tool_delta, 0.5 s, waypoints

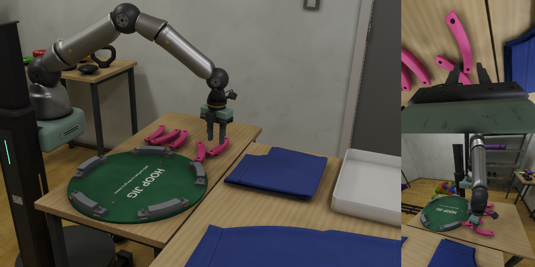R 55 629 1366, -1 100 0, 79 0 -62, 39. Camera 685, 0 41 91, 100 0 0

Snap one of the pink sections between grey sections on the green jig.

R504499546500500500500
